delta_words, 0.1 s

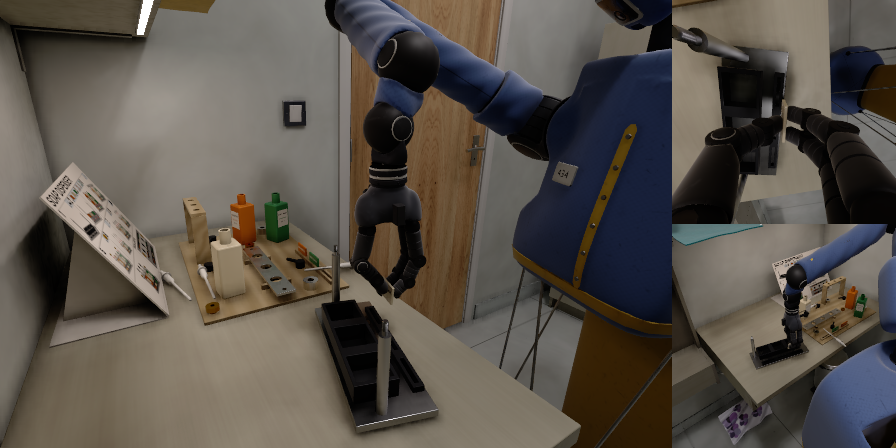R 90 296 565, 4 100 0, 96 -4 27, 0, tips 0 -11 175, 15 10 178, -15 10 178. Base. Camera 401, 0 31 95, 100 0 0

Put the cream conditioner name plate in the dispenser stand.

R left 1 down 17 near 37 cw 1t500524487i500480490m500480490 B500500500
